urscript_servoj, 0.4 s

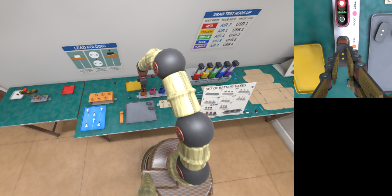R joints -21 31 28 79 0 42 -78, 631 231 102, 0 0 -100, -99 -14 0, 16. Torso joints 255. Base. Camera 45 195 930, 51 0 -86, 1 -100 0
servoj([-0.3647, 0.5398, 0.4808, 1.3775, 0.0047, 0.7375, -1.3546])
rq_move(224)
set_torso([0.255])
set_base([0.000, 0.000, 0.0000])

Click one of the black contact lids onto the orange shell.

servoj([-0.3645, 0.5644, 0.4868, 1.3647, 0.0049, 0.7217, -1.3553])
